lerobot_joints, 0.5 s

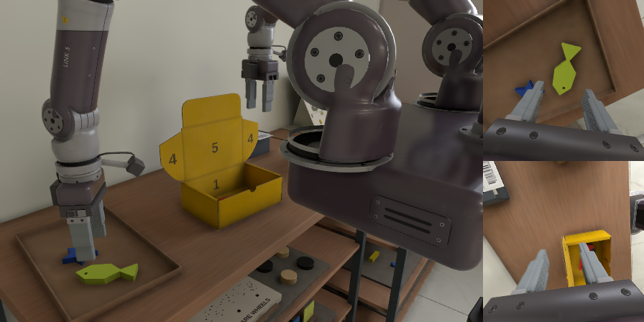R joints -2 39 12 78 1 51 -89, 538 -172 228, 0 1 -100, -100 0 0, 50. L joints 26 45 21 93 0 21 28, 420 364 79, -1 0 -100, -80 60 1, 63. Torso joints 778. Base. Camera -161 549 428, 69 -64 -34, -68 -73 0
{"right_j1.pos": -1.7, "right_j2.pos": 38.9, "right_j3.pos": 12.3, "right_j4.pos": 78.1, "right_j5.pos": 0.6, "right_j6.pos": 50.7, "right_j7.pos": -88.9, "right_grip.pos": 53, "left_j1.pos": 25.9, "left_j2.pos": 45.3, "left_j3.pos": 21.0, "left_j4.pos": 93.3, "left_j5.pos": -0.5, "left_j6.pos": 20.6, "left_j7.pos": 27.7, "left_grip.pos": 67, "t1.pos": 777.9, "forward.pos": 0.0, "left.pos": 0.0, "turn_left.pos": 0.0}

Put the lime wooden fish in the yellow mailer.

{"right_j1.pos": -1.7, "right_j2.pos": 38.8, "right_j3.pos": 12.3, "right_j4.pos": 78.2, "right_j5.pos": 0.6, "right_j6.pos": 50.7, "right_j7.pos": -89.0, "right_grip.pos": 53, "left_j1.pos": 25.2, "left_j2.pos": 52.9, "left_j3.pos": 23.8, "left_j4.pos": 89.3, "left_j5.pos": -0.7, "left_j6.pos": 14.3, "left_j7.pos": 28.6, "left_grip.pos": 67, "t1.pos": 777.9, "forward.pos": 0.0, "left.pos": 0.0, "turn_left.pos": 0.0}
